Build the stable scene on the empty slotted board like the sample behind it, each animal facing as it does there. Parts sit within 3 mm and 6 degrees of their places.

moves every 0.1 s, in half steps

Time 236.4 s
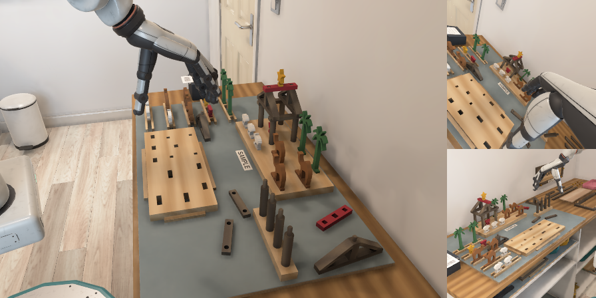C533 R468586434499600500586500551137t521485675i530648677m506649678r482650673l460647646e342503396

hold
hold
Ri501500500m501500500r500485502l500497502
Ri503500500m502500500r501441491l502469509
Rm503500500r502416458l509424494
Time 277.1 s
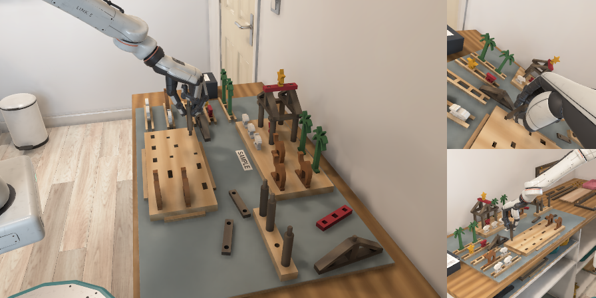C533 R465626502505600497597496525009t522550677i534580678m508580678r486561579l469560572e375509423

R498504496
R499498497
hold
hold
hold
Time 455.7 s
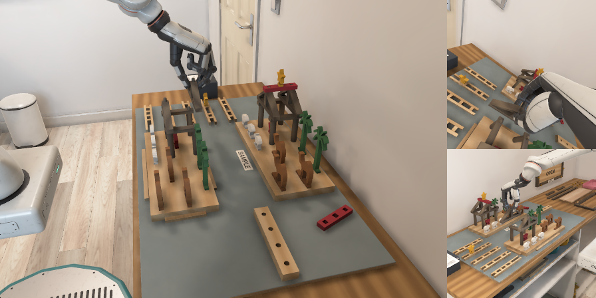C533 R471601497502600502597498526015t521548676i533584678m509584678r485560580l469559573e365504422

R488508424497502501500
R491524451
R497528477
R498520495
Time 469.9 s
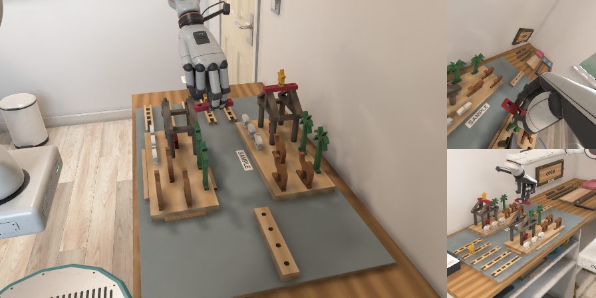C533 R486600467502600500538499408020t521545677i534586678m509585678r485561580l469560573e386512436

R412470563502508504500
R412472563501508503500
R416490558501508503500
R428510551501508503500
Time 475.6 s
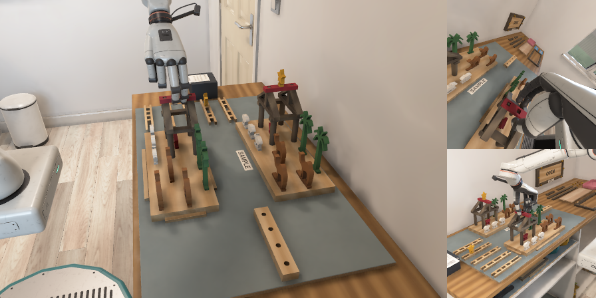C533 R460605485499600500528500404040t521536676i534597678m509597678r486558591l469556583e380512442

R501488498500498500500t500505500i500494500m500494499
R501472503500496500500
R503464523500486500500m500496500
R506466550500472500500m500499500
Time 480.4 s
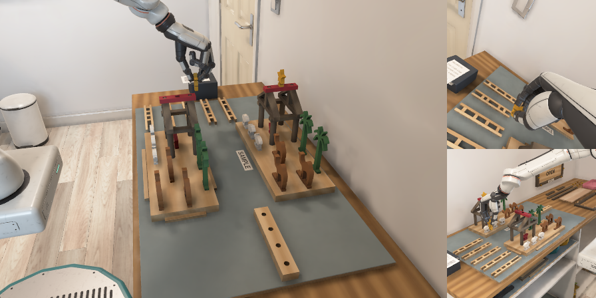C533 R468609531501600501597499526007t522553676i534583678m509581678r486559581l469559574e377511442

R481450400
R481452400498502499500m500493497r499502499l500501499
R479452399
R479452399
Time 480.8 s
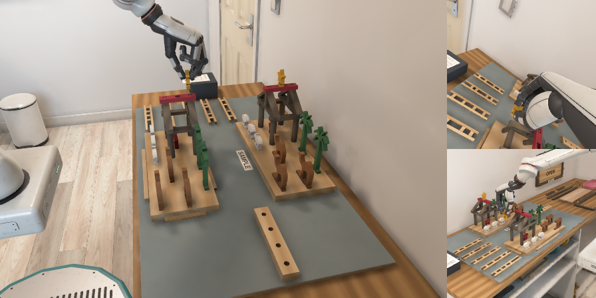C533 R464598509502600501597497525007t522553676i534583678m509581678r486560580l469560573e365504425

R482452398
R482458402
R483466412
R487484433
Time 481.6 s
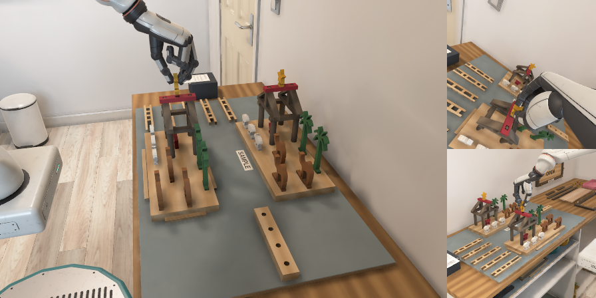C533 R460592486502600501597498525007t522553676i534583678m509581678r486560580l469560573e350503410

hold
R499500497
hold
R499500497500498500500
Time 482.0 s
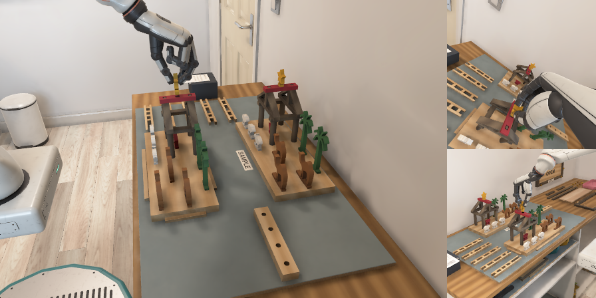C533 R460593486502600500597498525007t522553676i534583678m509581678r486560580l469560573e350503410

R499500497502496501500
R500500496
R500500496502498501500
R500500496500496500500
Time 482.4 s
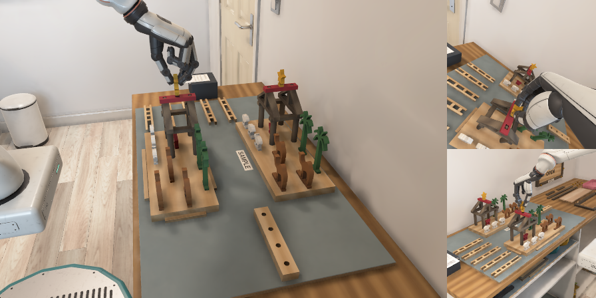C533 R460593486501600501596499528007t522553676i534583678m509581678r486560580l469560573e350503410

hold
R501502498502498501500
R501504498
R499504497
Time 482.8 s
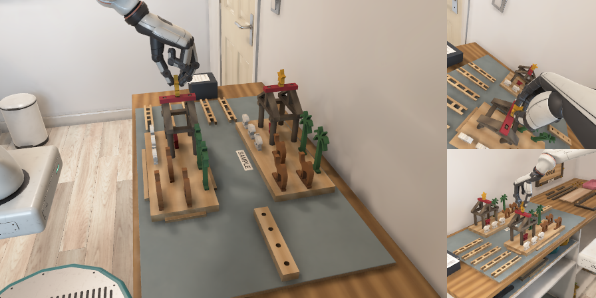C533 R460594485500600502596499529007t522553676i534583678m509581678r486560580l469560573e350503410

R499504497
R499504497
R498506499
R498508499
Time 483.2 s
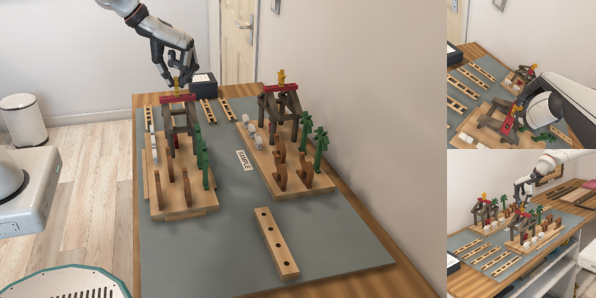C533 R460595485500600502596499529007t522553676i534583678m509581678r486560580l469560573e350503410

R499508497
R499508497
R501506498
R500502500
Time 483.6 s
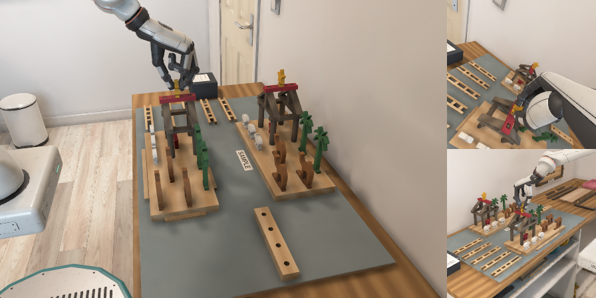C533 R460597485500600502596499529007t522553676i534582678m509581678r486560580l469560573e350503411

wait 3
Rt501507498i499496499m500496499
Rt500501500i500499500m500499500
Rt500499500i500501500m500501500
Rt500499500i500502500m500502500
R499500497t500498500i500503500m500502500
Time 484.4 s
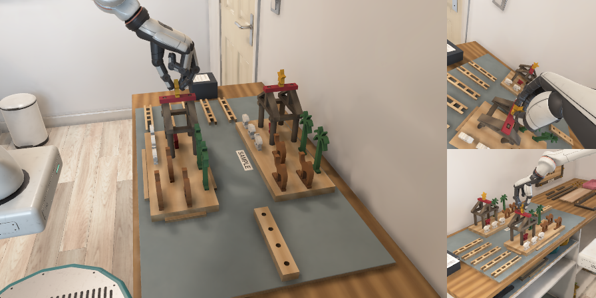C533 R460597485500600502596499529011t522551677i534584678m509583678r486560580l469560573e350503411

Rt500497500i500503500m500503500
Rt500490500i500508500m500508500r500499502l501497503
Rt500492500i500506500r500497509l500498504
Ri500503500l501497508
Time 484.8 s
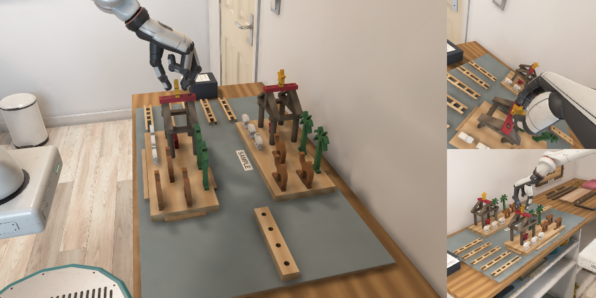C533 R460597485500600502596499529027t522543677i534592678m509591678r486558585l469557576e350503411

Rr500499505l501499505
Rr500500503
Rr500500503l500500502
Rl500500502
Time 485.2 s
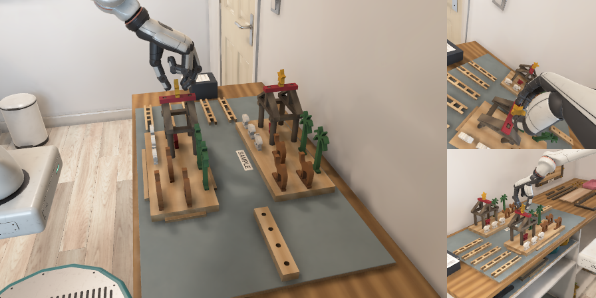C533 R460597485500600502596499529028t522542677i534591678m509591678r486557590l469556581e350503411

Rr500500503l500500502
R499490497r500500503l501500502
R499476497l501500502
R500456500
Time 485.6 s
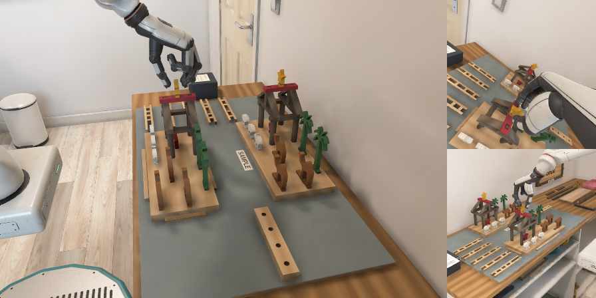C533 R460593485501600502596499529028t522542677i534591678m509591678r486557594l470556584e350503410

R498438499l500499501
R495432502t500495500i500505500m499505500
R486436508t500489500i500511500m499510500
R468450523t500484500i500515500m500515500
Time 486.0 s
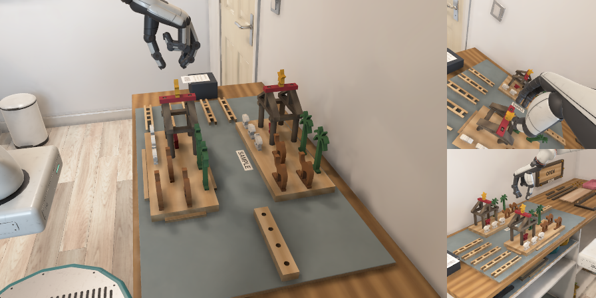C533 R458579487501600502596499529042t521535677i534598678m509598678r486557594l469555584e347503408

R446466543i500512500
R434478552
R435488550
R447496541
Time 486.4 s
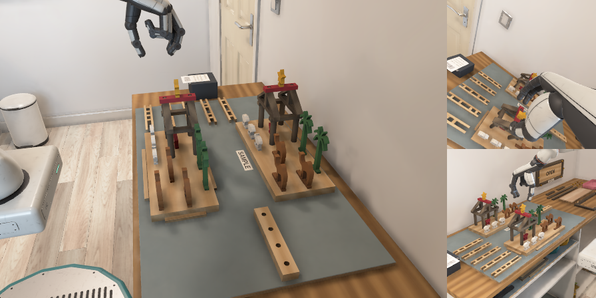C533 R445575498501600502596498529060t521526677i534607678m509607678r486557594l469555584e346503404

R463500529
R479500516
R493500505
hold
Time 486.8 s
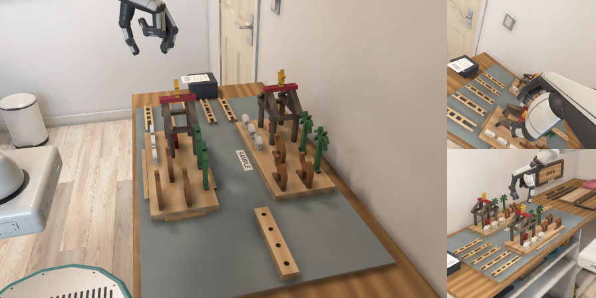C533 R441576501501600502596499529060t521526677i534607678m509607678r486557594l469555584e347503404

hold
hold
hold
hold
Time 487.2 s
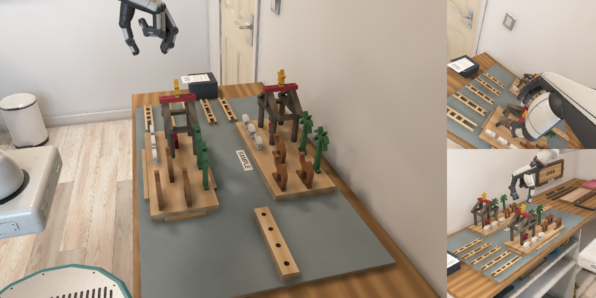C533 R441576501500600502596499529060t521526677i534607678m509607678r486557594l469555584e347503404

hold
hold
hold
hold
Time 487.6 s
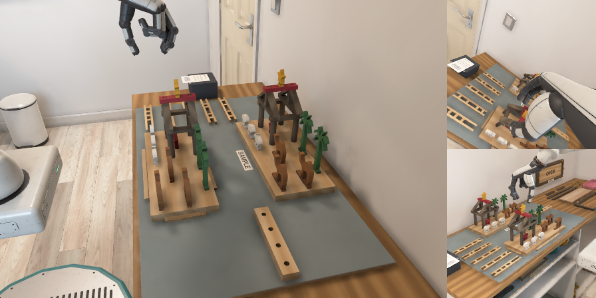C533 R441576501500600502596499529060t521526677i534607678m509607678r486557594l469555584e347503404

done
